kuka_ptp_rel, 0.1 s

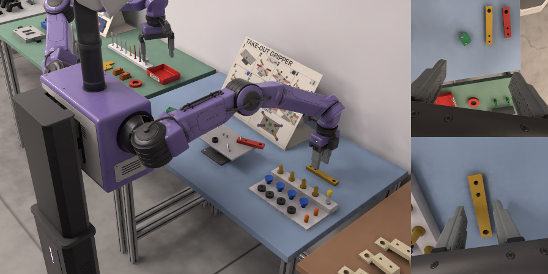R joints 109 8 -15 44 35 -78 94, 651 -386 902, -1 1 -100, 100 -1 -1, 40. L joints 141 55 59 108 82 116 -104, 446 242 1130, 0 0 -100, -93 37 0, 94. Torso joints 745. Base. Camera -562 -1171 1938, 55 62 -56, 75 -66 1

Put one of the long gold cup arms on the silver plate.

R: PTP_REL {A1 -0.70, A2 0.28, A3 0.14, A4 -1.10, A5 0.11, A6 -0.52, A7 0.23}
L: PTP_REL {A1 -0.14, A2 -0.28, A3 0.07, A4 -0.19, A5 0.08, A6 -0.06, A7 0.08}
